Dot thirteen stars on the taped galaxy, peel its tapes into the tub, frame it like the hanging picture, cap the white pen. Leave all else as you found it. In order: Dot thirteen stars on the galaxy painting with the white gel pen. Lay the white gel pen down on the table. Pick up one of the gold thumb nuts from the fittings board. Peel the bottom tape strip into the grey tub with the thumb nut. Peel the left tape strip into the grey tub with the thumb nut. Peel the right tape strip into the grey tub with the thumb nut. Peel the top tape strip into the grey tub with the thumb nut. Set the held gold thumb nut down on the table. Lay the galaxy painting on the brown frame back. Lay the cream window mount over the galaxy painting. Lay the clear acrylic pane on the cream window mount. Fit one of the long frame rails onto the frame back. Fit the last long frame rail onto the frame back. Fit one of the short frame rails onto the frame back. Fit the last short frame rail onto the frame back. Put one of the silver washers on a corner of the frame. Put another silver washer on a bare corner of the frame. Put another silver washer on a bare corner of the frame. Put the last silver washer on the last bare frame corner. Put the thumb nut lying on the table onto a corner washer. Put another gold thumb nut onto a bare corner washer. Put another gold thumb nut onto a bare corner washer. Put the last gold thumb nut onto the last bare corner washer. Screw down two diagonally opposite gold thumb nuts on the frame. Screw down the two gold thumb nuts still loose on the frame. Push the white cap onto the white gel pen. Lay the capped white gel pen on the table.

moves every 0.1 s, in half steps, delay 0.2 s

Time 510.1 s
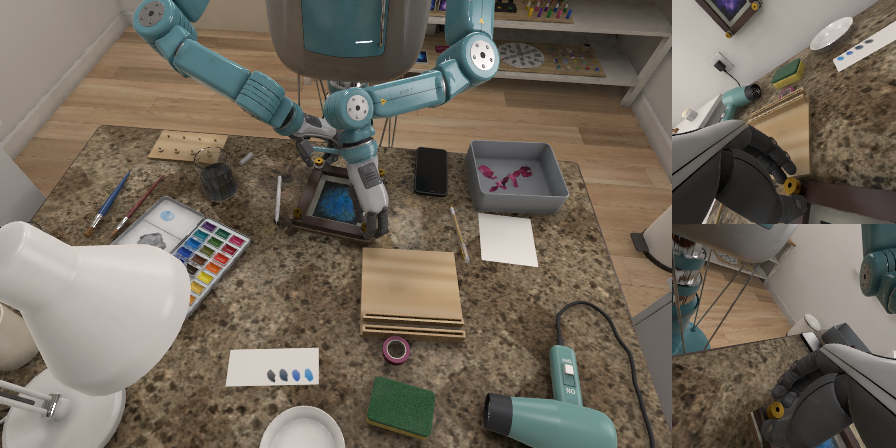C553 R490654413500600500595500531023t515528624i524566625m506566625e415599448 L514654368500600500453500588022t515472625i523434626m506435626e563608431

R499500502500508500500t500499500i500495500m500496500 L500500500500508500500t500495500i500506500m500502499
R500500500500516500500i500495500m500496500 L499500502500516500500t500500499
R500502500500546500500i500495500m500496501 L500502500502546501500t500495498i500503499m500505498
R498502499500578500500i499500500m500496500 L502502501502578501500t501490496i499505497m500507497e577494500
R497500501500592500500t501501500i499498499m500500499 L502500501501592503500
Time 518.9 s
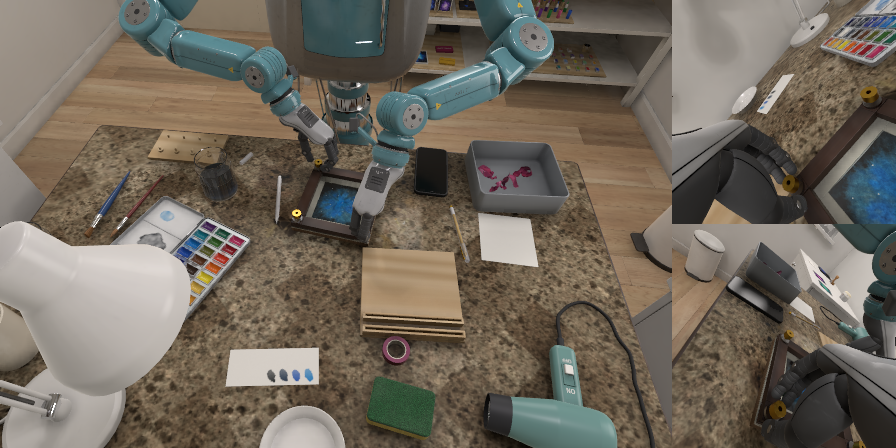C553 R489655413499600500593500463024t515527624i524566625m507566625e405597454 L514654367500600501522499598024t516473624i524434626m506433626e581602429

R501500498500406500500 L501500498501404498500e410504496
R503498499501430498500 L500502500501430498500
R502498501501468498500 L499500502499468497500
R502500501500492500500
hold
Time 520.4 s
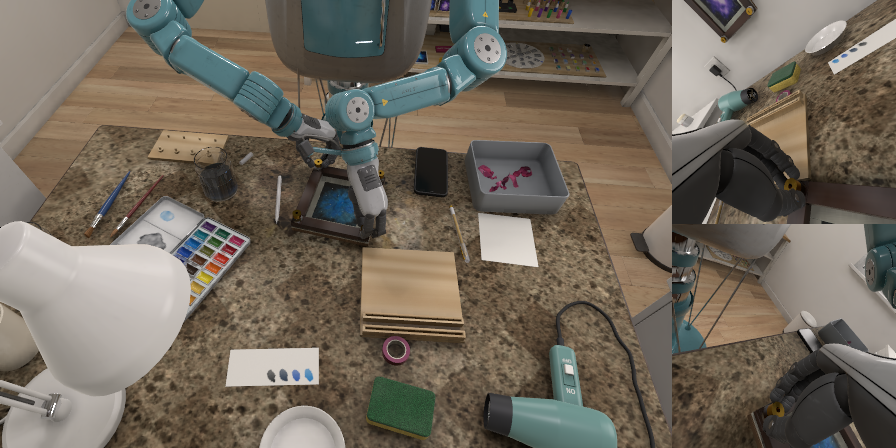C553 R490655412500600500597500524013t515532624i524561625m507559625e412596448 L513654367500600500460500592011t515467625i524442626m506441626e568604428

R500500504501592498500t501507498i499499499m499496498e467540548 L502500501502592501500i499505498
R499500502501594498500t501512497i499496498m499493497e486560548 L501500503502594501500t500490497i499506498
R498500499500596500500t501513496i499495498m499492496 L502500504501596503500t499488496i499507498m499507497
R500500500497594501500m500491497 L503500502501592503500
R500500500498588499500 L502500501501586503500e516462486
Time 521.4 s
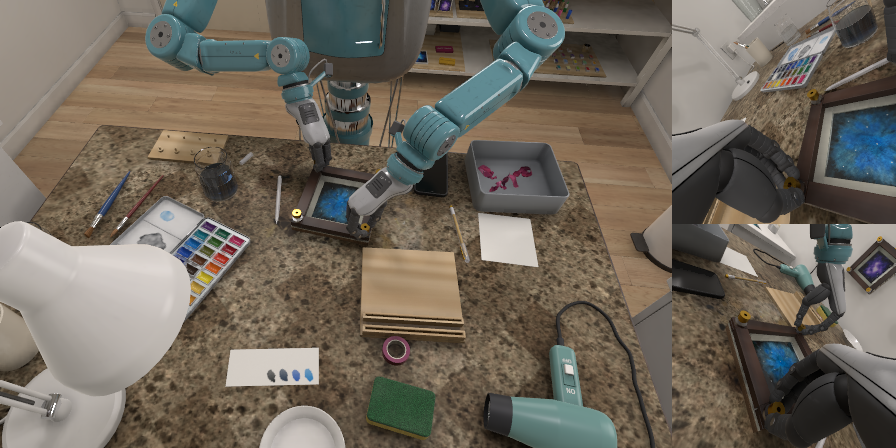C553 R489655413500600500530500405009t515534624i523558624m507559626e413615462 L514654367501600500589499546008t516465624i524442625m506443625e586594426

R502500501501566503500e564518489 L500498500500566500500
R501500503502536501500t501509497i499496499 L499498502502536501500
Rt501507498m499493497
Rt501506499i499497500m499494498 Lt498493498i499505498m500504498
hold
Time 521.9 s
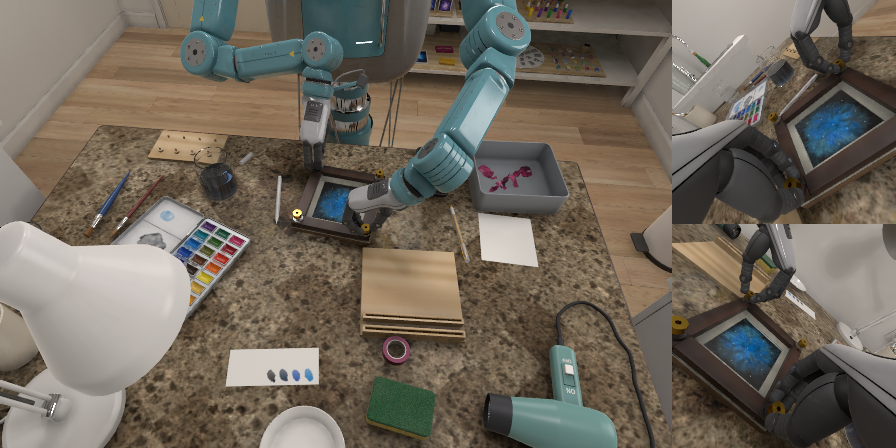C553 R490655413500600500471500404009t515535623i524559624m507559625e428621460 L514654367500600500599500489008t517465624i524442625m506443625e569592422

Rt500508498i499496499
Rt500507498i500497499m500495498 Lt498494498i499504499m500503499
R500500500500498500500t500503499i500499499m500498499 L501498503500498500500t500498500i499501500m500501500
R500500500500496500500t500499500i500501500m500501500 L499498502500496500500t500501500i500499500m500499500
R500500500500492500500t500499500i500502500 L499500502500494500500i500499500
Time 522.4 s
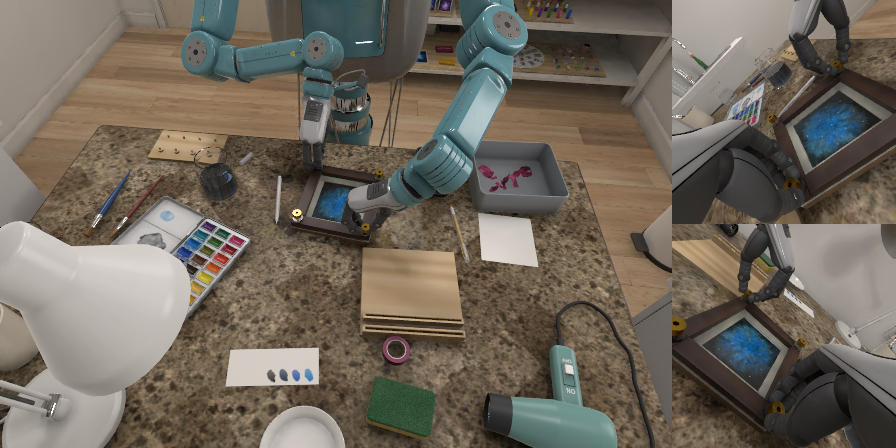C553 R489655413500600500471500404009t515534624i523559625m506559626e429621460 L514654367500600501599500488009t516466624i524442625m506442625e568592422

R500500500500488500500t500498500i500502500m500502500 L500500500500488500500t500501500i500498500m500498500
R500500500500462500500t500497500i500503500m500502500 L500502500499462497500t500502500i500497500m500498500
R500500500500432500500t500495500i500505501m500506500 L501502498499432497500t500505500i500494500m500494500
R500500500500418500500i500504500m500506499e422460502 L501500503500418500500i500494500m500494500
R500500500500418500500i500503500m500504499 L500498504501418503500t499503500i500496500
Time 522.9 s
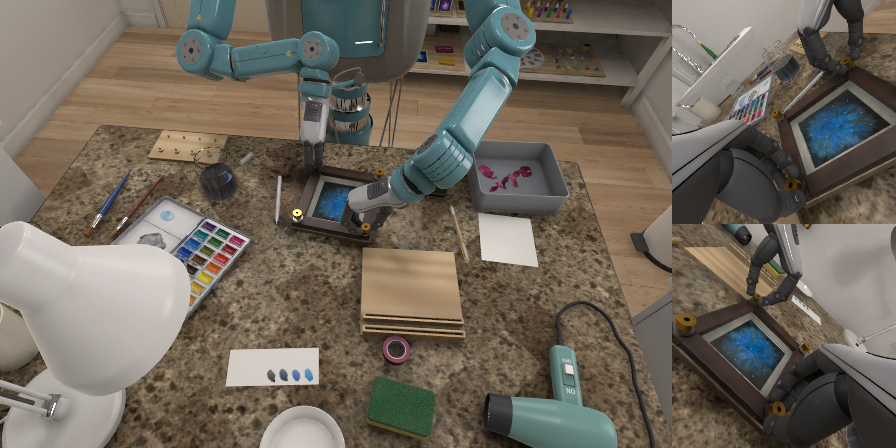C553 R490655413500600500492500400016t515531624i524562625m506562626e421619461 L514654367502600500600498509015t516469624i524438625m506439625e579594424

R498498499501418498500 L498498503501420503500m501498500
R498498499501418498500 L496500502500418500500
R498500499499418497500 L497500501500416500500
R498500499501416498500 L498500499499416502500
R498500499500414500500e484440466 L499500497499412502500
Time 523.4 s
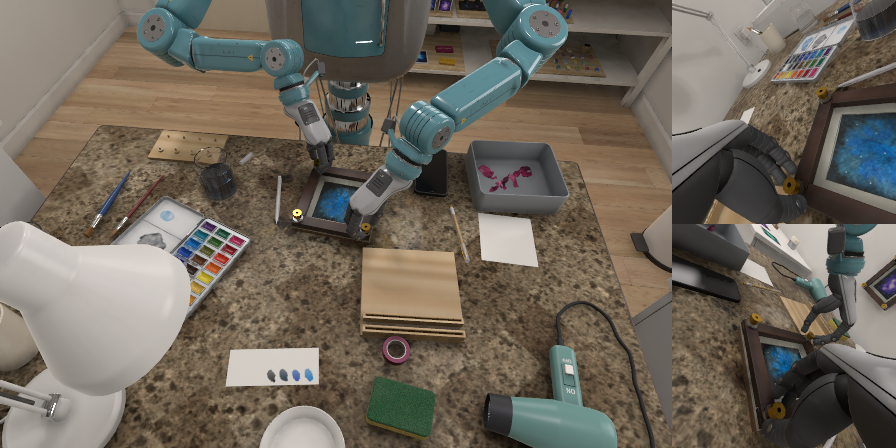C553 R489655413499600500563501422024t515528624i524566625m506567625e406607460 L514654368501600501567499574024t515472624i524433625m506434625e588595427

R499498497500412500500 L499500497498410499500
R498498496501412498500 L498500499498410499500
R499498497501410498500 L498498499498408499500
R501500498500406500500 L501500498501404498500
R503500499500404500500 L501500498501404498500
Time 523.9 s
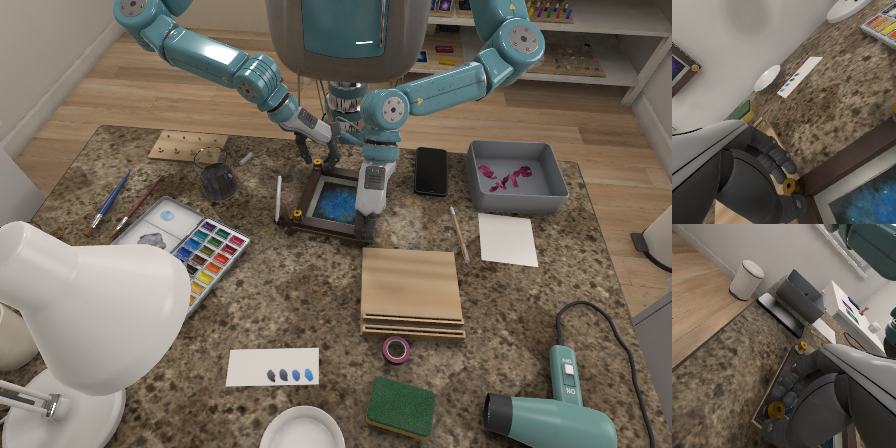C553 R489655413499600500598501482024t515528624i524566625m506567625e405596452 L514654367500600500502500600024t515473624i524433625m507434625e579601428

R502498501501434498500 L501502503501434498500
R502498501501472498500
hold
hold
R500500500499504502500t500502500i500499500m500498500 L501500498500502500500t500497500i499503500m500502500
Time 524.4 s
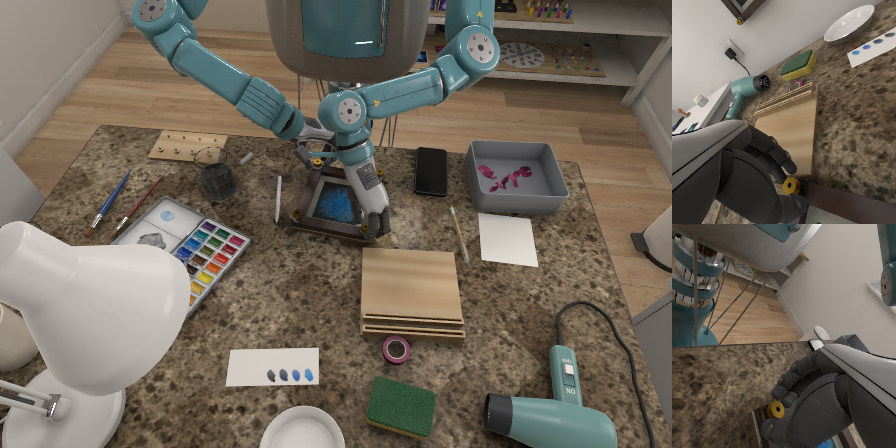C553 R489655413500600501590499544024t515528624i524566625m506567625e417596445 L514654368500600500442499582024t515473624i524433625m507434625e561603428

R500500500499506502500t500505500i500496500m500496500 L501500498500504500500t500494500i499506500m500505500
R500500500500506500500m500496500 L500500500500506500500m500505500
R500502500500506500500t500504500i500496500m500495500 L500500500500506500500t500495500i500506500m500505500
R500502500500508500500t500504500i500496500m500495500 L500500500500508500500t500496500i500506500m500505500
R500500500500516500500t500499500i500496500m500495500 L500502500500518500500t499500500i500506500m500501500
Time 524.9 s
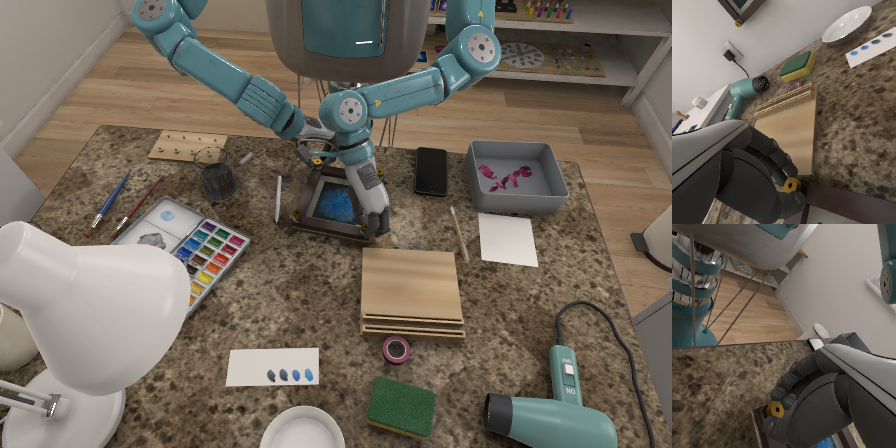C553 R489655413500600500591500541017t515531624i524563625m506564625e416596445 L514654367500600500444500583015t516468624i523438626m507438625e562603428

R500500500500548500500i500495500m500495500e463494521 L500502500500548500500t500497499i500502499m500502499e550494497
R499500502500582500500i500501500m500495500 L500502500500580500500t500491497i499503498m499504498
R499500502500596500500t500501500i500499500m501500500e445506541 L501500503502596501500t501485495i499505497m499506497
R501500503499596497500t501507498i499497499m500498498e465546554 L502500501502598501500
R501500503498598499500t502513497i499494498m500495497e489578562 L503500499502600501500i499507498m500507497
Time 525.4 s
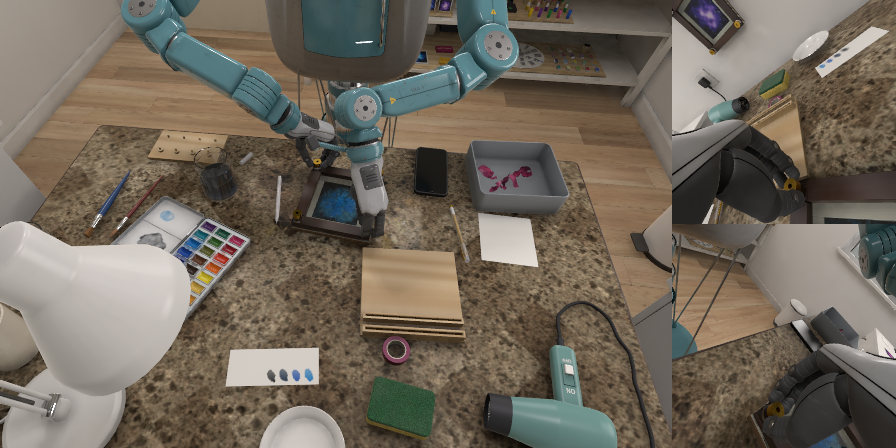C553 R489655413499600500600501498013t515530624i524559626m506558626e407596451 L514654367501600500484500599010t516466624i524441625m506440625e577602428

R499500502500602500500t502515496i499494498m499492497 L501500498501600503500
R498500499500596500500i499495498m499491496 L501500498501592503500e536462492
R499500497498586499500 L501500498499584502500m500506498
R501500498497580501500 L502498497500578500500
R501500498499580502500 L502498497502578501500
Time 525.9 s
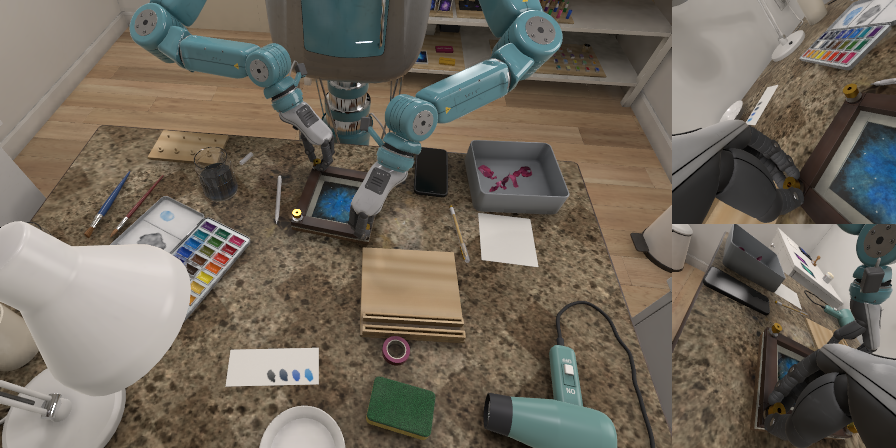C553 R489655413500600501564501423009t515534624i524556625m506559626e408612462 L514654368501600501566499575009t516465624i524442625m506441625e588594427

R500500500500578500500 L502500497502578501500
R500500500500578500500 L502500497499578502500
R500500500500578500500 L499500497499578502500
R502500501501572503500 L498498499500572500500
R501500503501544503500 L500498500500544500500
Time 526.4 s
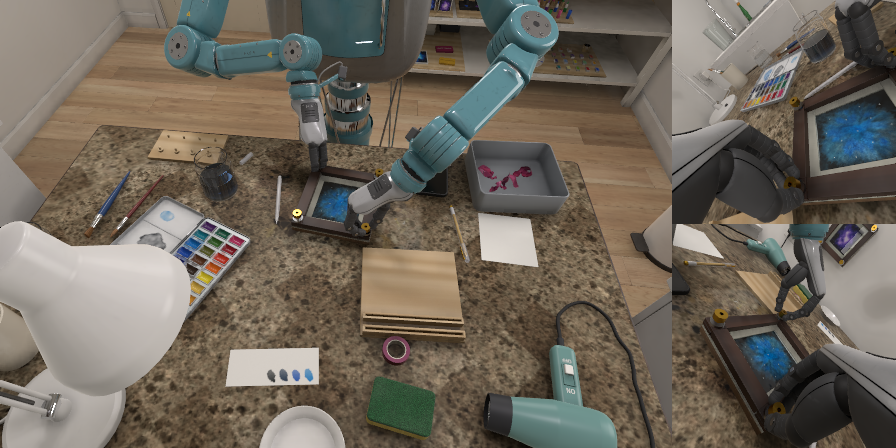C553 R489655413501600500505500400009t515534624i524557625m506558625e421621464 L514654367500600500598499521009t516465624i525441626m506441625e581594425

L499498502500516500500
hold
Lt500488496i498508497
hold
hold
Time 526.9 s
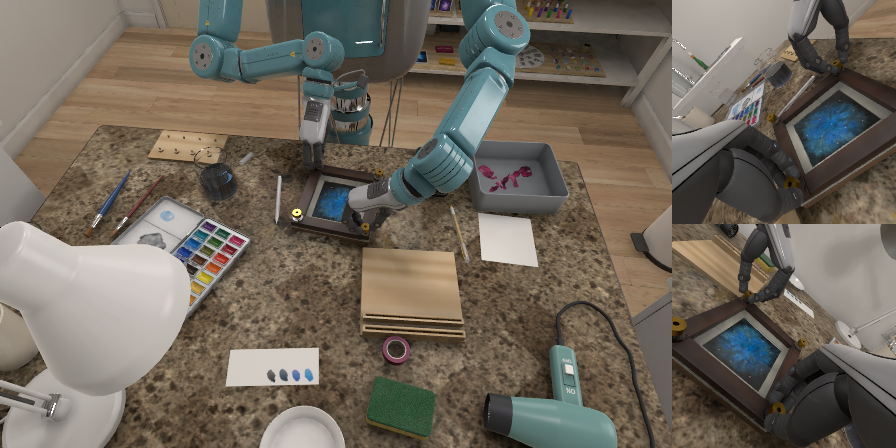C553 R489655413500600500471500404009t515534624i524557625m506558625e431625464 L514654367500600500599500488009t516465624i525441626m506441625e569592422

L500498500
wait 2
R499500502500498500500t501508498i499496499m500495498 L499498502500498500500t500491497i498505498m500504498
R499500502500496500500t500502499i500499499m500498499 L499498502500496500500t500498499i500502499m500501499
R499500502500494500500t500499500i500501500m500501500 L499498502500494500500t500501500i500499500m500499500
R500500500500486500500t500499500i500501500m500501500 L500498500500486500500t500501500i500499500m500499500
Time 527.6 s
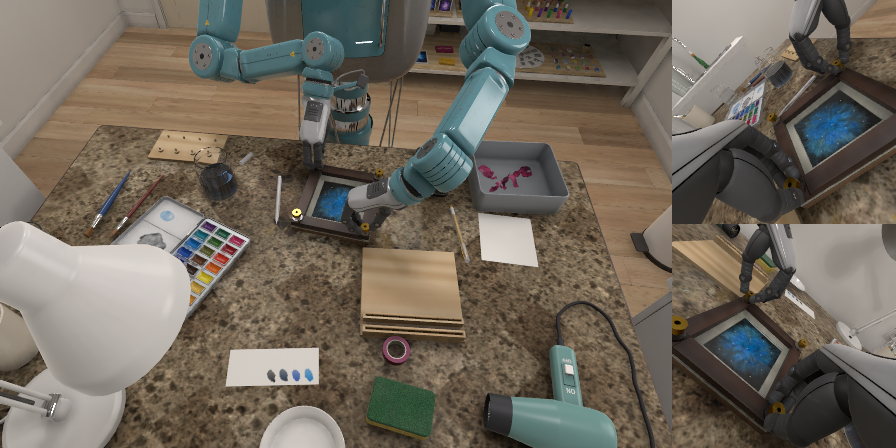C553 R489655413500600500473500404010t515533624i524557625m506559625e430625465 L514654367500600500599500489010t516466624i524441625m506441625e570592422

R500500500500458500500t500498500i500502500m500502500e454482497 L502498501501458498500t500501500i500498500m500498500
R500500500500430500500t500498500i500503500m500502500 L502500501501430498500t500502500i500497500m500498500
R499500502500420500500t500495500i500506500m500506500 L501500503500420500500t500505500i500493500m500494500
R500498500501420498500t500495500i500506501 L499500502499420502500i499493500
R500498500501422498500t500497500 L498500503499422502500i499496500
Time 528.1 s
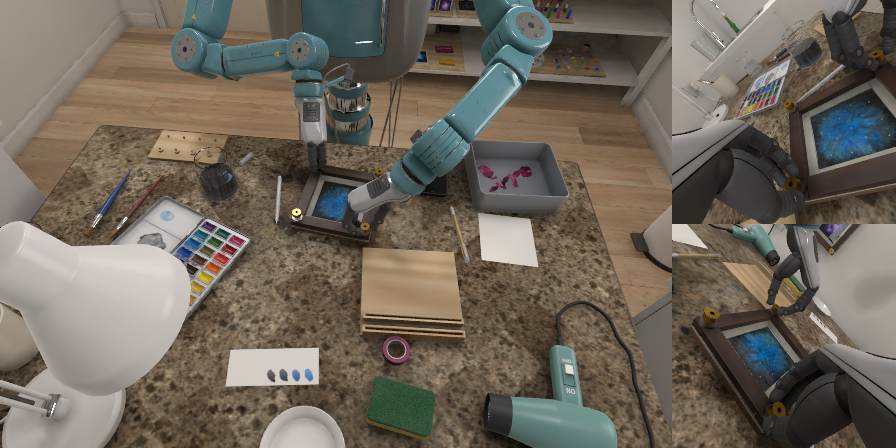C553 R489655413499600500516500401017t515530624i524561625m506563626e418620464 L514654367501600500595499532017t516469624i525437626m506437625e584594425

R498500499501422498500i500502500e445452489 L498500503502422501500i500499500m500499500
R498500499500422500500 L499500502502422501500t500501500i500501500
R498500499500418500500i500501500 L498502499500418500500
R498500499501410498500 L499500497498410499500
R499498497501406498500 L498498499498404499500
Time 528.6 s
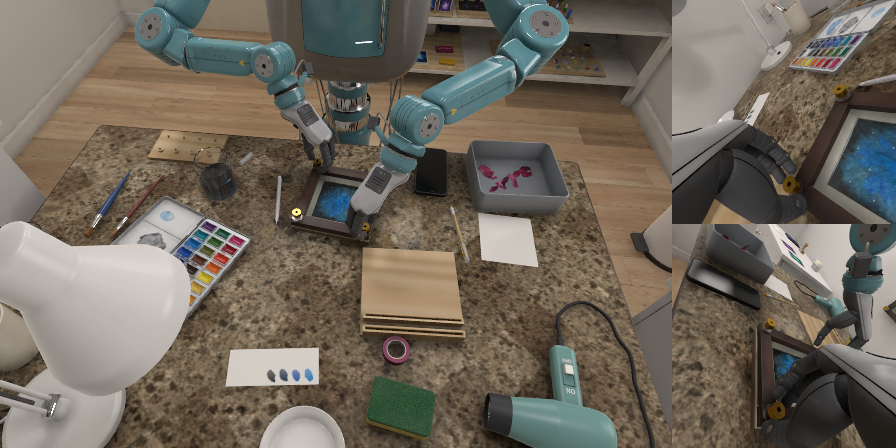C553 R489655413499600500572501431024t515527624i524566625m506566626e407611462 L514654368501600501557499582024t515472624i524433626m506433625e589594427

R500498496501404498500 L498498499500400500500e433520497
R502500497501402498500 L498500499500400500500
R501500498500400500500 L499500497498398499500
R502498501501410498500 L500502500499410497500
R502496501501446498500 L501502503501446498500
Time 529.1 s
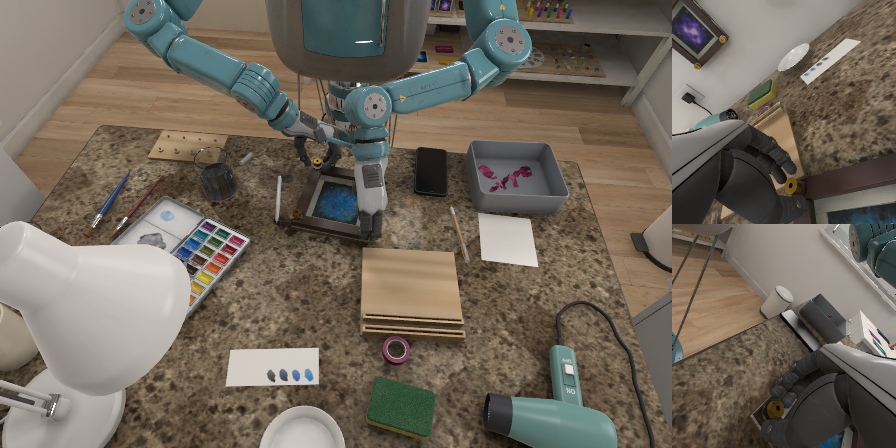C553 R489655413499600500598501520025t515527624i524566626m506566626e412600450 L514654368499600500464500593024t515472624i524433626m506433625e570601427

hold
hold
hold
R500502500
hold
hold
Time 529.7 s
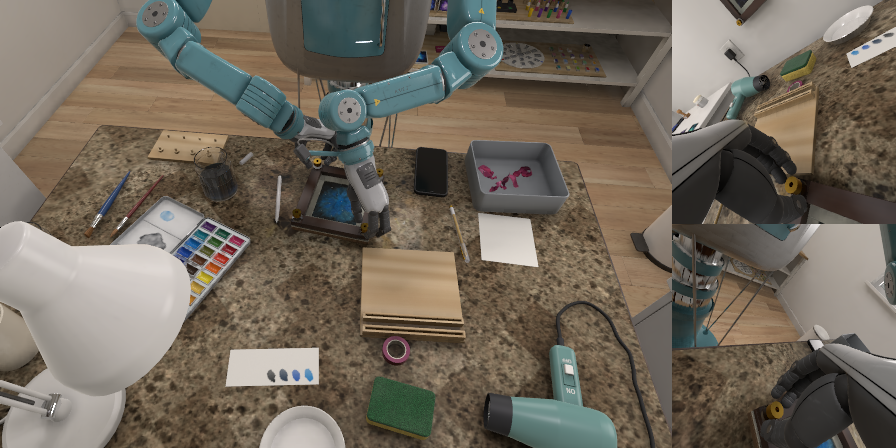C553 R489655413500600500591500542025t515527624i524566626m506566626e417599447 L514654368500600500443500582024t515472624i524433626m506433625e562602427

L499502497
hold
L500500500
hold
Rt500501500i500498500m500498500 Li500502500m500501500
Rt500505500i500494500m500494500 L500500500500502500500t500496500i500506500m500505500
R499500502500504500500 L498500499500504500500m500505500
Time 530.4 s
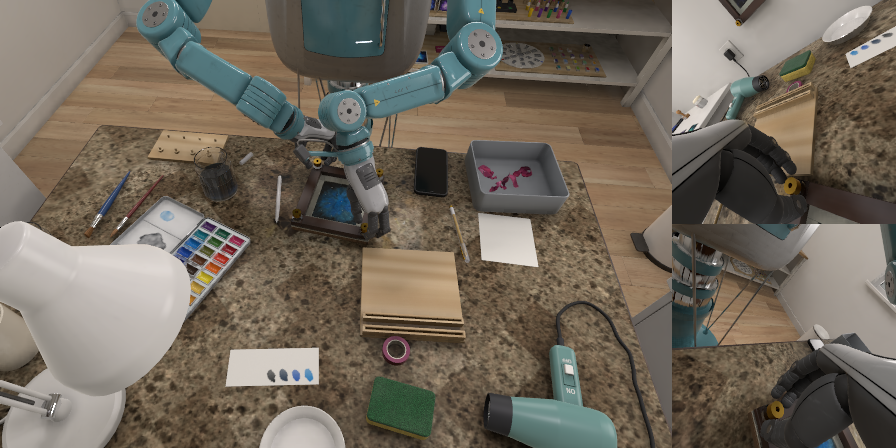C553 R489655413500600500591500542025t515527624i524566626m506566626e417599447 L514654368500600500443500582024t515472624i524433626m506433625e562602427

R499500502500506500500t500505500i500494500m500494500 L498500499500504500500t500496500i500506500m500505500
R500500500500506500500t500504500i500494500m500494500 L500500500500506500500t500497500i500506500m500505500
R500500500500506500500t500504500i500494500m500494500 L500500500500508500500t500497500i500506500m500505500
R500500500500510500500t500501500i500498499m500498499 L499500502500512500500t499499500i500503499m500500499
R498500499500538500500t500506498i499497498m500497498 L499502502500538500500t500496499i499503499m500502499e541494496
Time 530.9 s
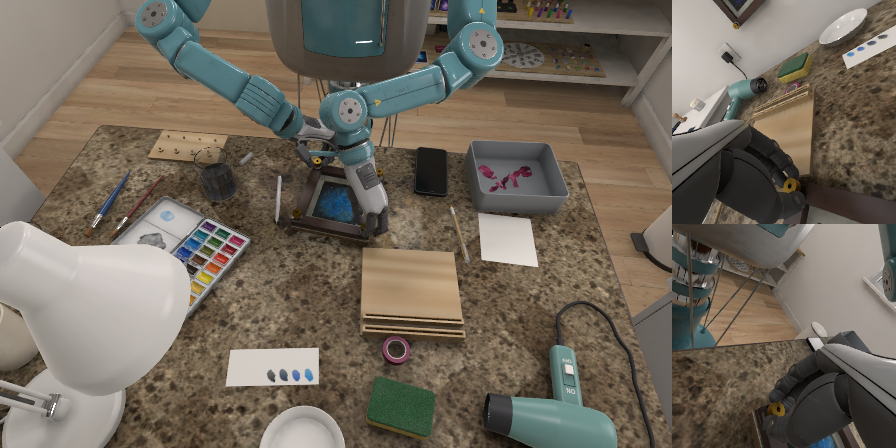C553 R489655413500600500592500538011t515532625i524558626m506558626e416599448 L514654367500600500447500585013t516468624i524441626m506440626e563602427

R498502499499574502500t501512496i498495498m500495497 L500502500500572500500t500491497i498505497m500505497
R498500499499594502500t501514495i498493497m500493496 L502500501500592500500t501487496i498507497m500507497
R500500500498596499500 L503500502502596501500
R502500501499596497500t501512496 L503500499502598501500i499507498m499507498e573474502
R502498501501596498500 L503500499502598501500
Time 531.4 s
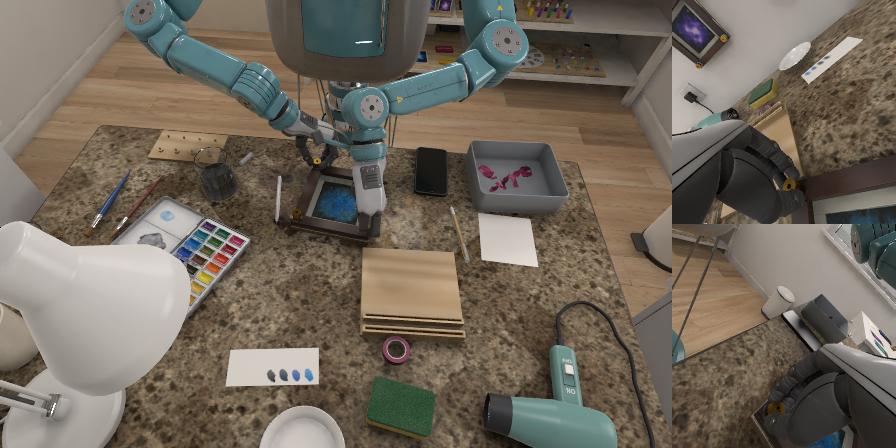C553 R489655413499600500599501485009t515534624i524558625m507557625e406601455 L513654368501600500498500600010t516466624i524443625m507441625e580600427

R502498501501592498500t502512496i499494498 L504500498501592503500
R501498498498584499500 L504500498501582503500e522466493
R501498498498578499500 L504500498499576502500
R501498498500576500500 L503500495500574500500
R501500498500576500500 L503500495500574500500t498488496
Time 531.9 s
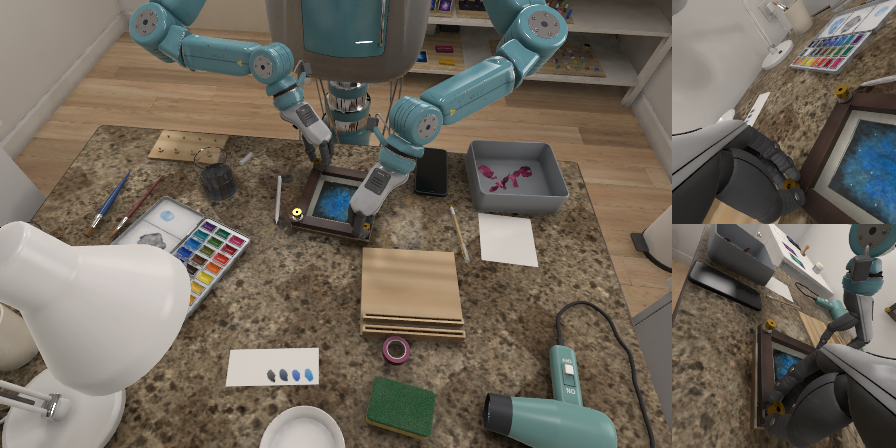C553 R489655413500600500563500422009t515534624i524557625m507557625e407609461 L514654368500600501567499574008t517466624i524444625m506442625e588593426

R501500498502576501500 L503500495500574500500
R502500501501576503500 L502500497500576500500
R502498501501578503500 L500500496502578501500
R499500502500562500500 L499498497501562503500
R499500502502532501500 L499498502501532503500
